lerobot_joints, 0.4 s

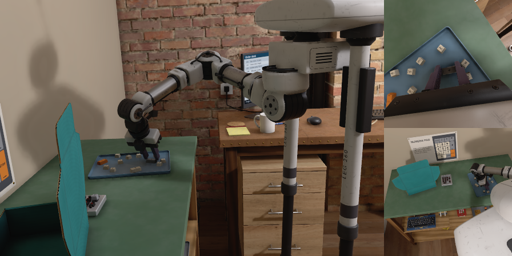R joints 77 106 -103 110 -91 101 158, 601 -282 28, -31 -41 -86, -79 61 0, 33. Torso joints 601. Base. Camera 832 965 475, -29 -92 -27, -95 31 -5
{"j1.pos": 76.7, "j2.pos": 105.9, "j3.pos": -103.4, "j4.pos": 109.9, "j5.pos": -90.8, "j6.pos": 101.1, "j7.pos": 158.2, "grip.pos": 30, "t1.pos": 600.9, "forward.pos": 0.0, "left.pos": 0.0, "turn_left.pos": 0.0}

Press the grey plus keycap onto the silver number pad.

{"j1.pos": 77.0, "j2.pos": 106.7, "j3.pos": -102.4, "j4.pos": 110.0, "j5.pos": -90.0, "j6.pos": 101.6, "j7.pos": 157.7, "grip.pos": 1, "t1.pos": 600.9, "forward.pos": -0.2, "left.pos": -0.1, "turn_left.pos": 0.0}
